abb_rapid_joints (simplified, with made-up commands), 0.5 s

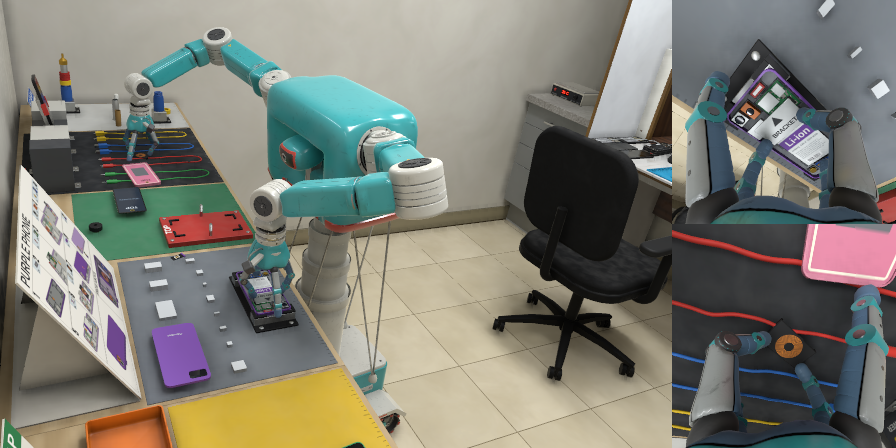R joints 68 101 -86 96 103 -64 46, 387 -569 15, 1 1 -100, 78 -62 0, 42, tips 0 -28 122, 88 0 115, 0 28 122, -89 0 114. L joints 85 87 -90 128 -89 70 50, 368 336 41, 0 0 -100, 99 -14 0, 42, tips 0 27 122, 76 0 122, 0 -28 122, -76 0 122. Torso joints 337. Base. Camera 833 1233 740, -50 -73 -46, -85 52 11
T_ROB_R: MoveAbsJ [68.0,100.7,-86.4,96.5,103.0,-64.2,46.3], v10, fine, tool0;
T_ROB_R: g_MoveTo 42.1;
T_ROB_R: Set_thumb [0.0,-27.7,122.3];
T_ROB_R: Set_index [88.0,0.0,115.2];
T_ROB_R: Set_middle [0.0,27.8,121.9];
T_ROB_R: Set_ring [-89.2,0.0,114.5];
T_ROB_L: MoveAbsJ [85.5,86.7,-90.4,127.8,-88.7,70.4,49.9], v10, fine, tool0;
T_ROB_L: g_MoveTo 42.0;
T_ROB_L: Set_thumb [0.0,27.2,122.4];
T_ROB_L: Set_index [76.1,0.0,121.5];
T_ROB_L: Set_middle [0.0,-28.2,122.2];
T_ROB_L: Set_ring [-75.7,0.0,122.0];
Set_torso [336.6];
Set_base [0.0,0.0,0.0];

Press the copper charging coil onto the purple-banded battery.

T_ROB_R: MoveAbsJ [71.7,103.9,-82.6,98.9,104.2,-71.6,46.9], v100, fine, tool0;
T_ROB_R: g_MoveTo 27.3;
T_ROB_R: Set_thumb [0.0,-20.8,120.3];
T_ROB_R: Set_index [77.2,0.0,121.0];
T_ROB_R: Set_middle [0.0,16.8,118.9];
T_ROB_R: Set_ring [-85.2,0.0,117.5];
T_ROB_L: MoveAbsJ [85.8,87.0,-90.2,127.9,-88.3,70.7,49.7], v10, fine, tool0;
T_ROB_L: g_MoveTo 58.1;
T_ROB_L: Set_thumb [0.0,35.1,123.4];
T_ROB_L: Set_index [94.0,0.0,110.1];
T_ROB_L: Set_middle [0.0,-36.6,123.2];
T_ROB_L: Set_ring [-96.6,0.0,108.1];
